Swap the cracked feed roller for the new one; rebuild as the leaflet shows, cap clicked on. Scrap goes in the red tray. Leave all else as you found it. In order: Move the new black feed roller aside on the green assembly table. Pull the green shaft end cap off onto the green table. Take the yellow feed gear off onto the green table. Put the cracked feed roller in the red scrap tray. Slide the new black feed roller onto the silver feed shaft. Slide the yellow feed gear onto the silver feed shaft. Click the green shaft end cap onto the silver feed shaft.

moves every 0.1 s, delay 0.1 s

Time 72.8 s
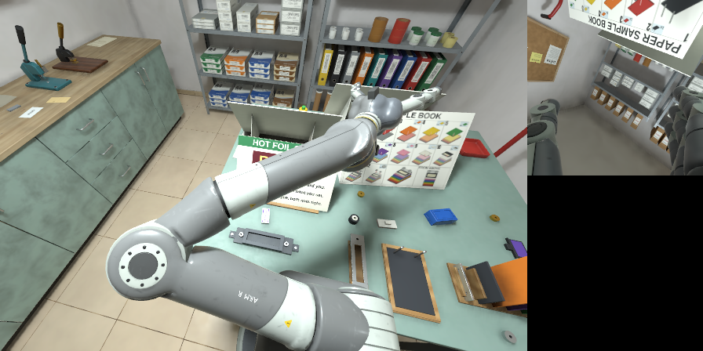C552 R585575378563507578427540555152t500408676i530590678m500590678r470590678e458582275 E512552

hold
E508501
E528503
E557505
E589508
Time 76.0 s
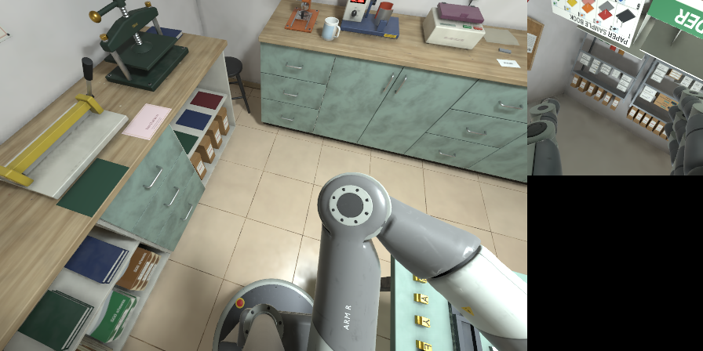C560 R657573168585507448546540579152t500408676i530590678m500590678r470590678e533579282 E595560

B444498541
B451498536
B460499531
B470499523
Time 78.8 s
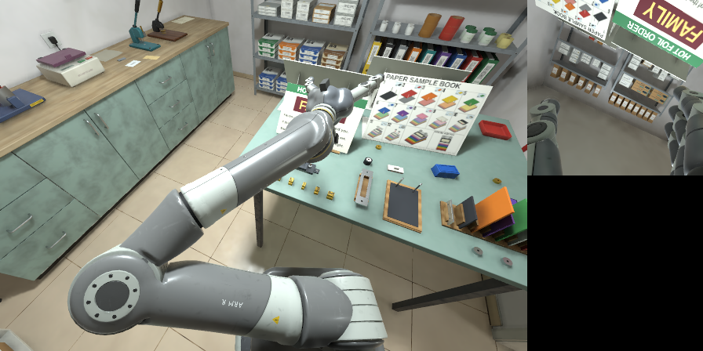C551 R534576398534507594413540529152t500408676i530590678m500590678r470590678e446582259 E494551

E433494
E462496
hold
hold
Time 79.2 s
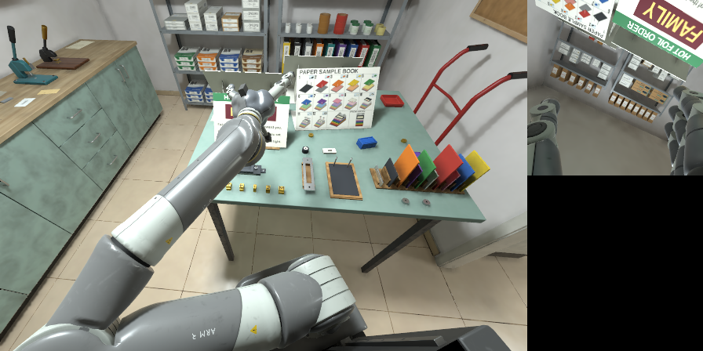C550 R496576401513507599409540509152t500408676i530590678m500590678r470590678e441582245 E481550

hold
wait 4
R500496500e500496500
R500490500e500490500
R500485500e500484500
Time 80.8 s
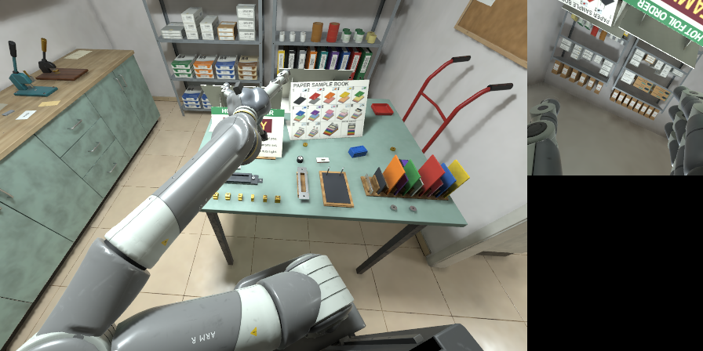C550 R494574401511507599409540508152t500408676i530590678m500590678r470590678e442579244 E480550

R500482500e499482501
R500480500e499481500
R501478500e500479500
R501480500e500480500
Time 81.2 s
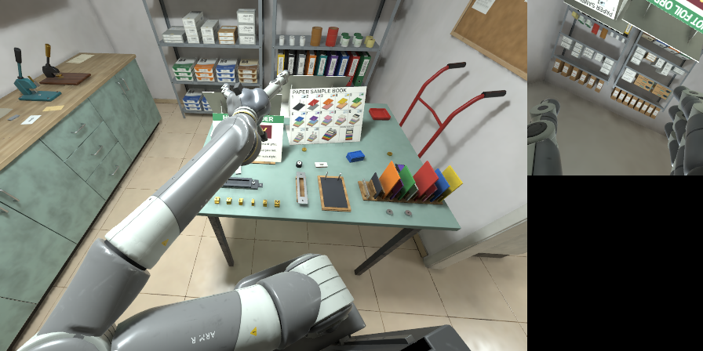C550 R494574401511507599409540508152t500408676i530590678m500590678r470590678e442580244 E480550

R500481500e500481500
R500481500e500481500
R500481500e499482500
R500485500e497485502
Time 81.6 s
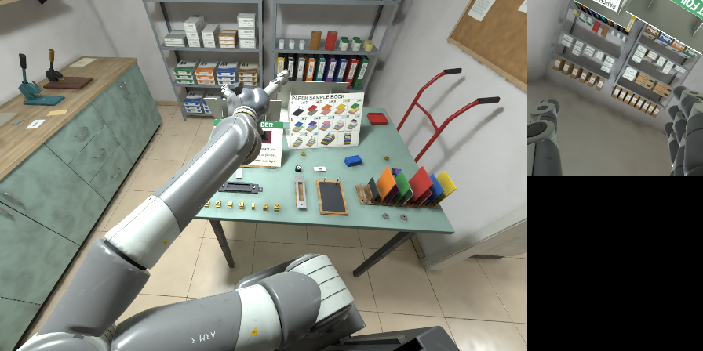C550 R494574400511507599409540508152t500408676i530590678m500590678r470590678e442581244 E480550

R500492500e497491502
hold
hold
hold
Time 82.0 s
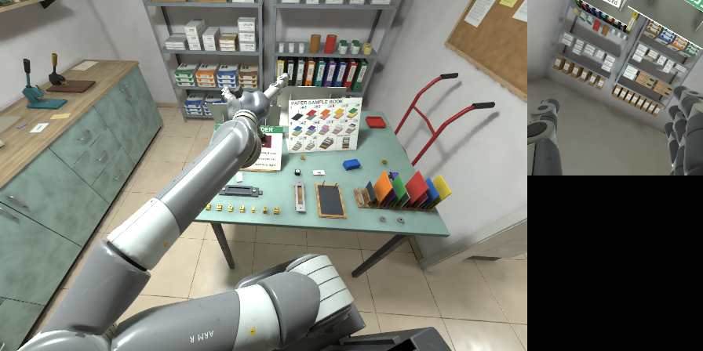C550 R494577400511507599409540508152t500408676i530590678m500590678r470590678e441583245 E480550

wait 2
Ri500501499r500501499
Ri500509496r500509496
Ri500517491r500517491
Ri500523487r500523487
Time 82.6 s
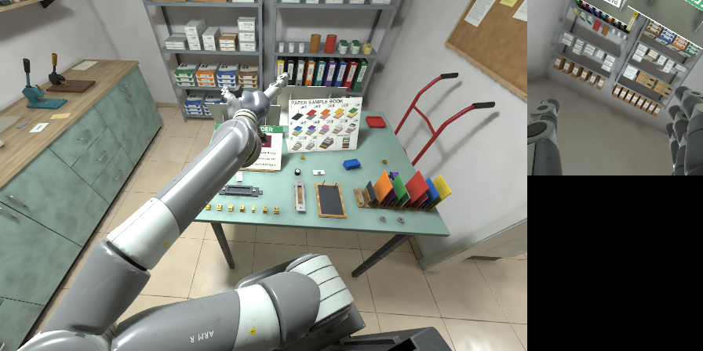C550 R494576400511507599409540508152t500408676i530598675m500590678r470598675e441583245 E480550

Ri500519488r500519488
Ri500516489r500516489
Ri500510492r500510492
Ri500507495r500507495
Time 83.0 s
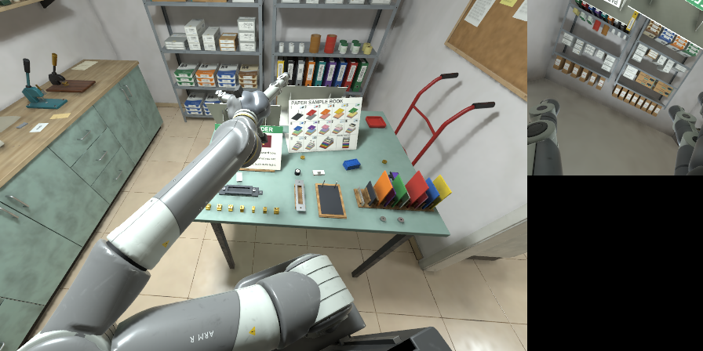C550 R494576400511507599409540508152t500407676i530619661m500590678r470619661e441583245 E480550

Ri500505496r500505496
R502503501501502502500t500507500i500504497m500494500r500504497
R505512504503506507500t500512500m500488500
R508523506504510513500t500511500m500489500
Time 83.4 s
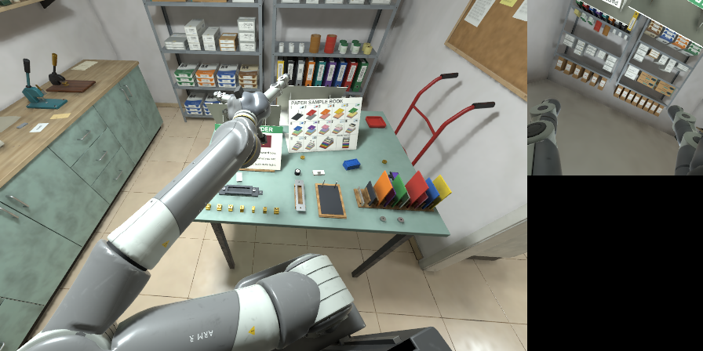C550 R494577401514506599408537510152t500411677i530624657m500587679r470624657e440583245 E480550

R511531508505513518500t500510499m500490499
R514535509507515520500t500508499m500489499
R514536510507516520500t500507500m500489500
R513536510507516521500t500506500m500488500
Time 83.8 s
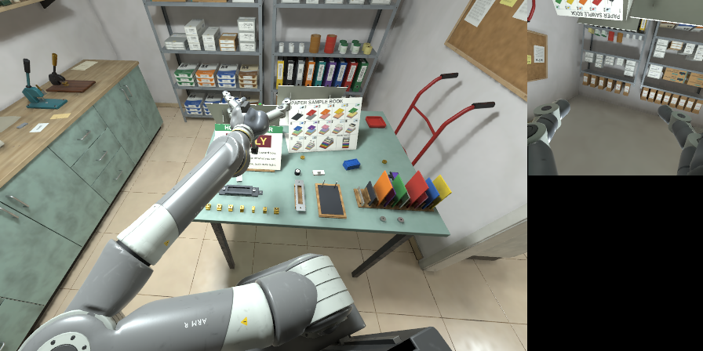C550 R501593405535504594406505535122t500424676i530624657m500570678r470625657e435594251 E480550

R513536510507516521500t500507500m500487500
R514536510506516521500t500507500m500488500
R514535511506515521500t500508500m500488500
R514535510506515521500t500508499m500488500
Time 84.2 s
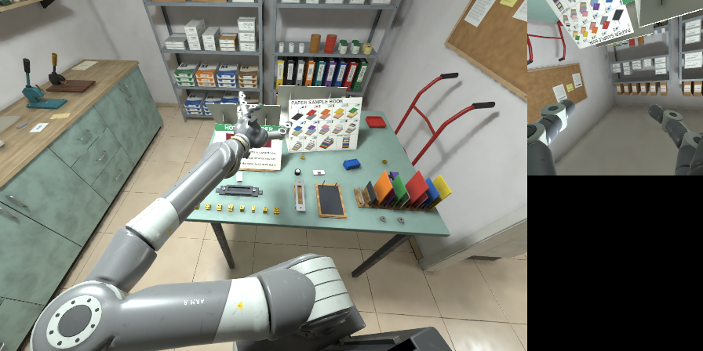C550 R507609409555508583421471554101t500431676i530624657m500556678r470625657e433596260 E480550

R514535510506516521500t500509500m500488496
R514535510506516521500t500509500m500488491
R514535511506515521500t500510500m500487484
R515534511506515521500t500510500m500488486
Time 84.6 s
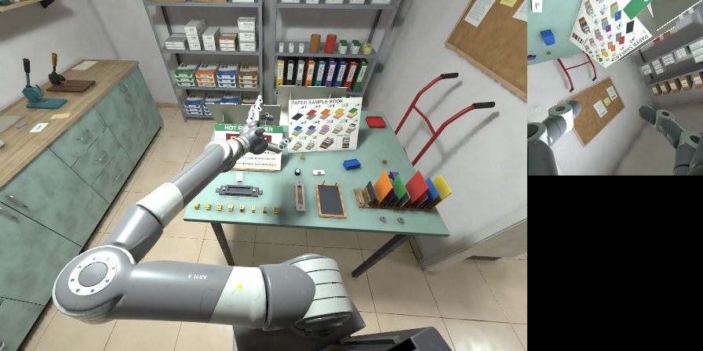C550 R514625414569520570450443566075t500441676i530624657m500539669r470625657e433595274 E480550

R515534510506516521500t500510500m500490491
R515534510506516521500t500511495m500497496
R515534511506515521500t500512490m500497499
R516534511507515522500t500512486
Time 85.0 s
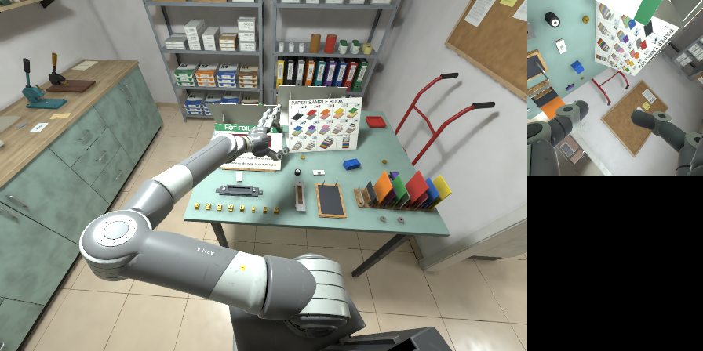C550 R521641418575537555488426567054t500454672i530624657m500531660r470625657e435591290 E480550

R516534510507515522500t500512485
R515533510506515522500t500509493m500498500
R516534510506515522500t500503502i500496503m500490497r500496503
R517534510507515521500t500496503i500501500m500501500r500501500
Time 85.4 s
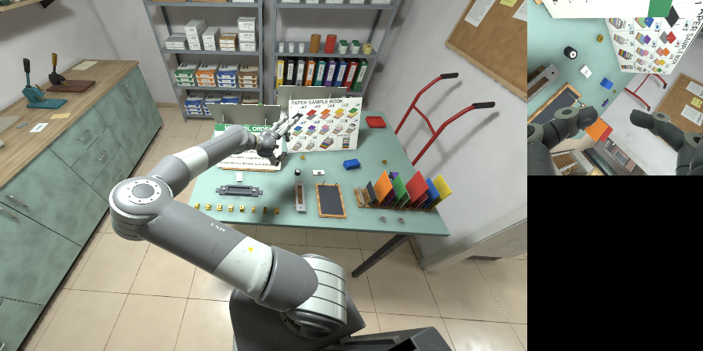C550 R527657422571556542528422556038t500466660i530624657m500528660r470624657e442586307 E480550

R517534510507515521500t500499498m500502501
R515533510507514522500t500501495m500505501
R516534509507515522500t500503496
R517534509507515522500t500503498
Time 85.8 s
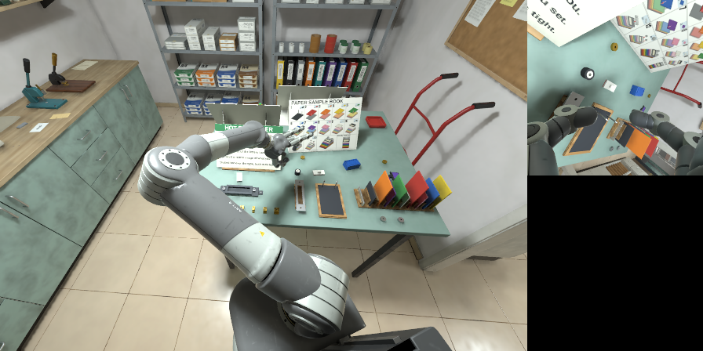C550 R533670426561571534560430540041t500465659i530625656m500529660r470625656e450582319 E480550

R517534510507515522500m500499500
R517534510507515522500t500502500m500500501
R518535509507515522500
R517535509508515522500
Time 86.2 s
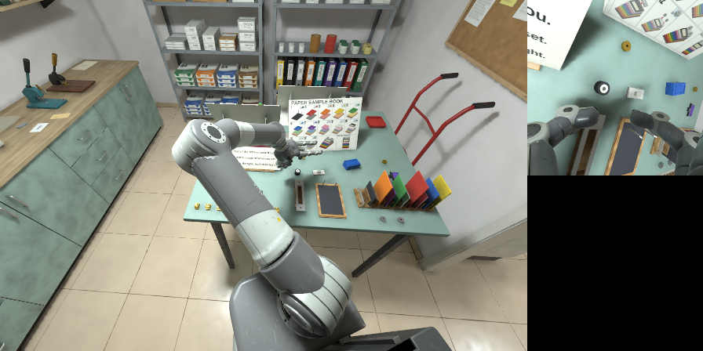C550 R540686430543585529586451515039t500467658i530625656m500529660r470625656e465577335 E480550

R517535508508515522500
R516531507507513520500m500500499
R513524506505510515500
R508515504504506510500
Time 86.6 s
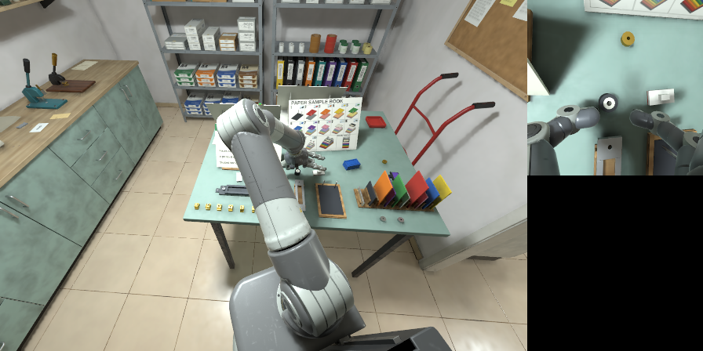C550 R547702434522593531597481489038t500468658i530625656m500529660r470625656e492573350 E480550

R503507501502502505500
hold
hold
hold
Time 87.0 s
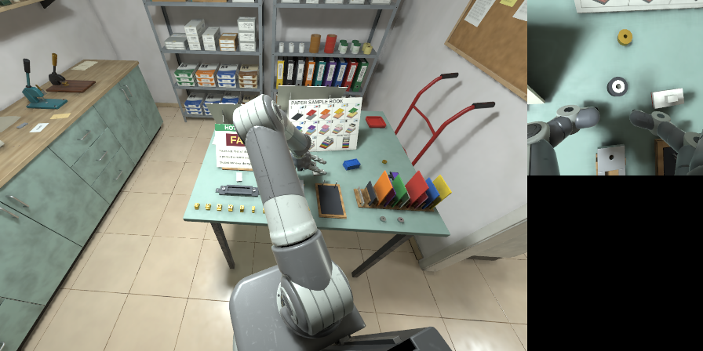C550 R548704435518593532598485487038t500468658i530625656m500529660r470625656e497571352 E480550

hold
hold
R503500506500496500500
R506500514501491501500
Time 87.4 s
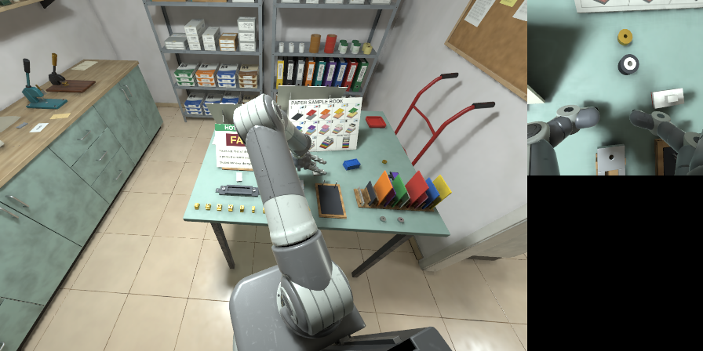C550 R549704436518593533598485489038t500468658i530625656m500529660r470625656e499571353 E480550

R510500519501488502500
R511500520500486502500
R510500521501486501500
R510500521501486501500
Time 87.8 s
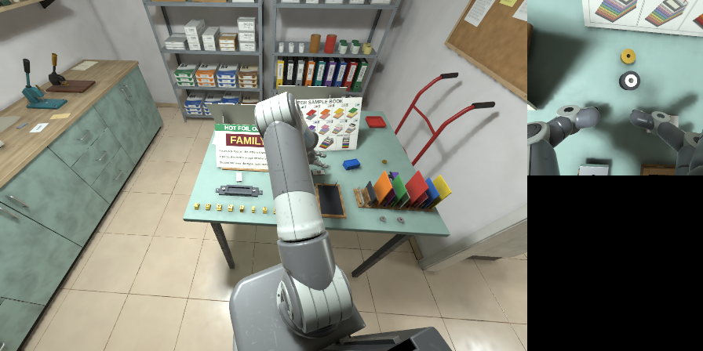C550 R553704445509593536599487509038t500468658i530625656m500529660r470625656e512572356 E480550

R509500517501488501500
R507500512501492502500
R503500506501496501500
R501500502
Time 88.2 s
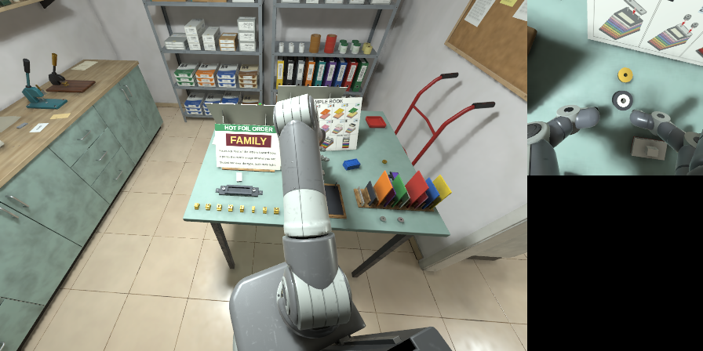C550 R555704450503593538597488522038t500468658i530625656m500529660r470625656e521574358 E480550

R500500500500500500500
hold
R500500500
R500500501
R503500505
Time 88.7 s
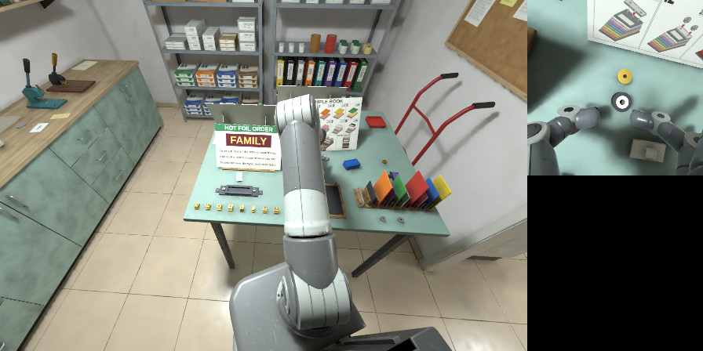C550 R555704450503593538597488522038t500468658i530625656m500529660r470625656e521574359 E480550

R507500510
R508500511
R506500509
R503499505
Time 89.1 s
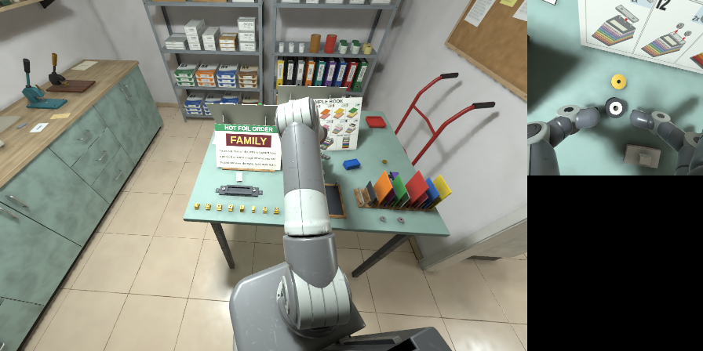C550 R558705454503593537597488522038t500468658i530625656m500529660r470625656e522578360 E480550

R501499502
hold
hold
R500505500
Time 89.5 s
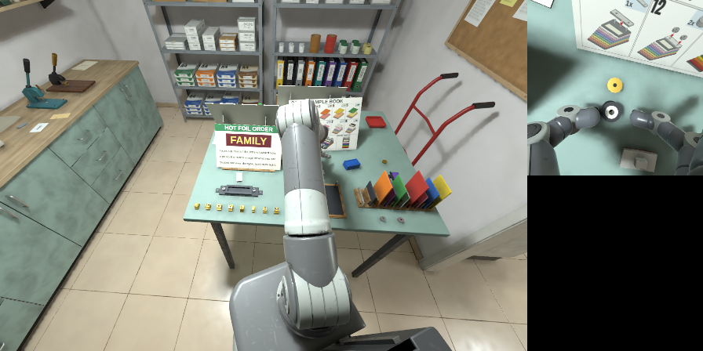C550 R559704455503593537597488522038t500468658i530625656m500529660r470625656e522578360 E480550

R500511500t500502499i500497503m500497499r500497503
R500514500t500502500i500499500m500498500r500499500
R499514500i500498502m500498499r500498502
R499511500t500503499i500496504m500497499r500496504
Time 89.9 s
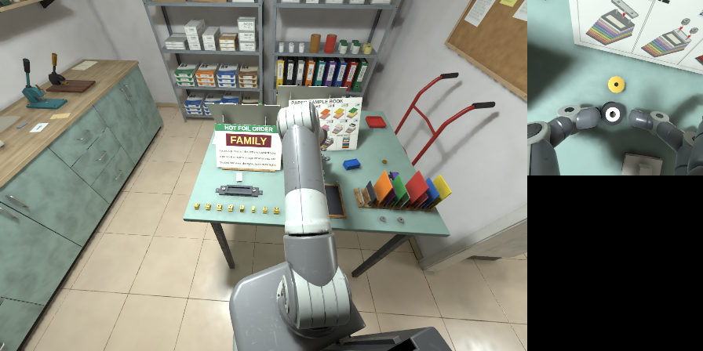C550 R558710455503593537597488522035t500469658i530622659m500527659r470622659e523581362 E480550

R500509500t500501500i500502498m500499500r500502498
Rt500502500i500500499m500497500r500500499
Rt500500501i500504496m500501501r500504496
hold
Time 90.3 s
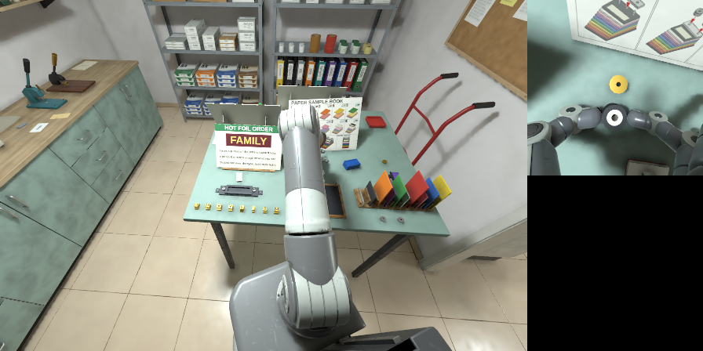C550 R558712455503593537597488522031t500471658i530622659m500526659r470622659e523583363 E480550

Rt500504500i500503498m500497501r500503498
R500500500t500505500m500496501
Rt500505500
Rt500500499i500499501m500499499r500499501
